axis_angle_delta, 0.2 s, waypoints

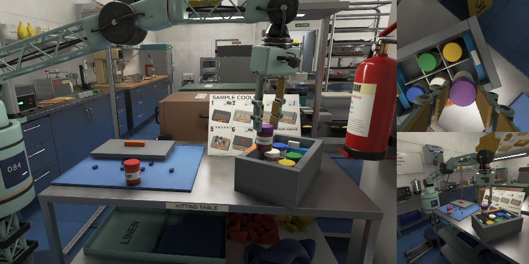R 1109 -18 1091, -6 9 -99, -86 -52 0, 53. Base. Camera 988 -861 1302, -12 95 -28, 99 12 -2

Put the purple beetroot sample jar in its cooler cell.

position: 0.1 0.0 -1.2; rotation: 0.05 -0.99 0.11 0.1; gripper: 4.4
